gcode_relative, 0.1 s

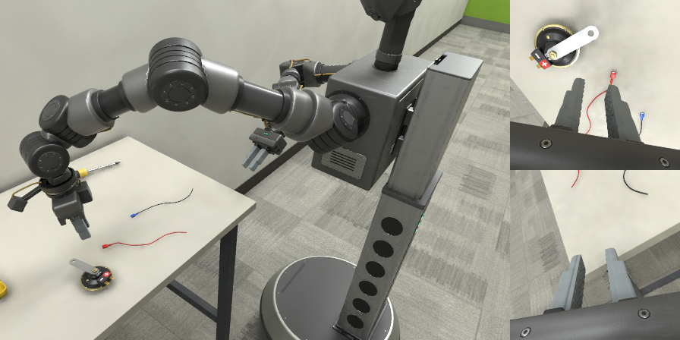R 313 211 85, 8 82 -56, 95 -24 -21, 24. L 423 699 107, -9 -15 -98, 86 -50 0, 24. Camera -214 1025 731, 44 -70 -56, -82 -57 8

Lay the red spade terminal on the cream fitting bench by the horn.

M2
